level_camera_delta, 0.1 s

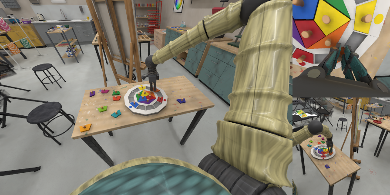R 58 498 650, 10 99 8, 4 -8 100, 13. Base. Head -21 43. Camera 1348, 0 68 73, 100 0 0

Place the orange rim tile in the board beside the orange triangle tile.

R502503502493500508487 B500500500 E500500
